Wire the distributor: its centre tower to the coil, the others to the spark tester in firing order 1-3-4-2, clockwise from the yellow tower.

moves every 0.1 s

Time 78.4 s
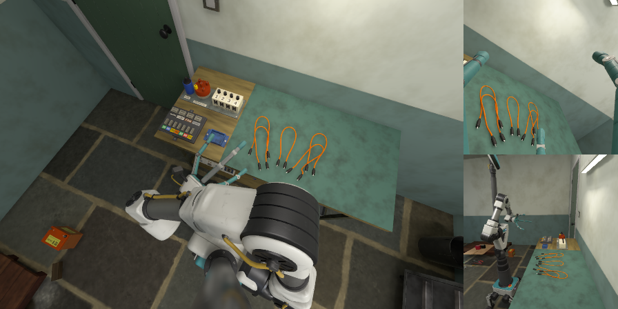C569 R500635306567507574574482435175t500404700i583548700m417548700e517569250

R499499499
R499497499
R499491498e500492498
R498483498e499484497
R498474497501500500500e499476496
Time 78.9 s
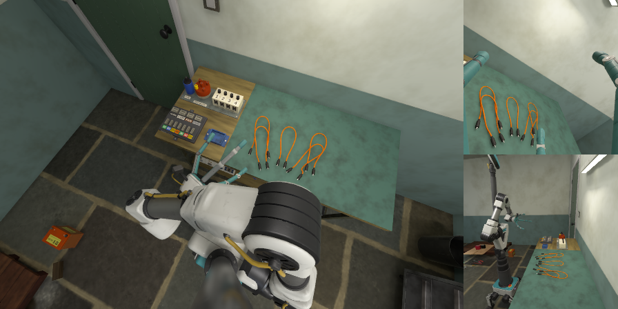C569 R501634307567507574574482435175t500404700i583548700m417548700e518569250

R498467497e502472496
R499464498e504470496
R500466500e503470496
R500468500e502471497
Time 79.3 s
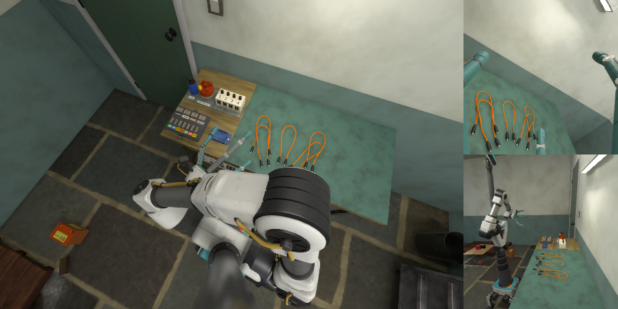C569 R504633313567507574574483435175t500404700i583548700m417548700e522568256

R499471500e500472498
R499472500e500472499
R499471500e501472499
R500471500e501472499
